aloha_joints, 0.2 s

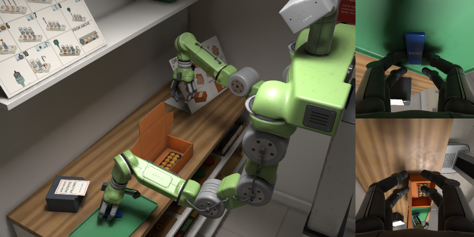R joints 12 21 72 17 72 -152 -125, 586 -274 1073, -4 14 -99, -100 1 4, 24, tips 19 -20 147, 18 20 147, -18 20 147, -18 -20 147. L joints 7 3 33 70 24 -102 -38, 602 294 886, 33 17 -93, -47 88 0, 33, tips 18 24 147, 18 -25 146, -18 -24 147, -18 24 147. Torso joints 772. Base. Camera -94 1002 1961, 40 -72 -57, -87 -48 0
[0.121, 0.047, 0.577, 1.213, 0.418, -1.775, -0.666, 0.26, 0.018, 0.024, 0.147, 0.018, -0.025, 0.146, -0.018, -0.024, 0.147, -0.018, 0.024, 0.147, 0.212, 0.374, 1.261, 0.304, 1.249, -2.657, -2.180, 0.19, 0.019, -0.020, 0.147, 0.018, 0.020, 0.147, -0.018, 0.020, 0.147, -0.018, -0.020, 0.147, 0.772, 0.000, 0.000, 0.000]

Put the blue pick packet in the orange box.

[0.122, 0.047, 0.573, 1.211, 0.418, -1.767, -0.668, 0.11, 0.018, 0.020, 0.147, 0.018, -0.020, 0.146, -0.018, -0.020, 0.147, -0.018, 0.020, 0.147, 0.211, 0.376, 1.259, 0.304, 1.248, -2.657, -2.180, 0.19, 0.019, -0.020, 0.147, 0.018, 0.020, 0.147, -0.018, 0.020, 0.147, -0.018, -0.020, 0.147, 0.771, 0.000, 0.000, 0.000]
